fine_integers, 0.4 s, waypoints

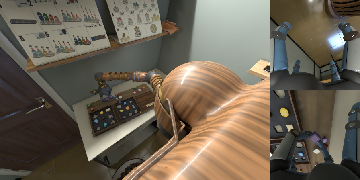R 700 -306 84, 1 0 -100, 36 -93 0, 31, tips 0 -26 179, 139 0 164, 0 24 179, -141 0 161. L 89 613 264, 0 0 -100, 0 -100 0, 195, tips 0 110 179, 110 0 179, 0 -110 179, -110 0 179. Base. Head -47 47. Camera 91 -58 855, 46 -50 -73, -73 -68 0
70033,-30565,8411,30863,5700,75,3056,0,-2600,17885,13855,2,16399,-34,2416,17895,-14119,8,16093,8876,61307,26407,31403,5,-34,19540,0,10979,17881,10986,0,17877,-4,-10986,17877,-10986,-1,17877,0,0,0,-8193,8207

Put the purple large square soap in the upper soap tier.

62161,-26095,9246,28649,12834,14,2667,0,-2467,17821,14343,2,15948,-34,2198,17777,-14127,8,16084,8894,61323,26398,31406,2,-49,19540,0,10979,17881,10987,0,17877,-4,-10987,17877,-10987,-1,17877,-3,1,-1,-8176,8206
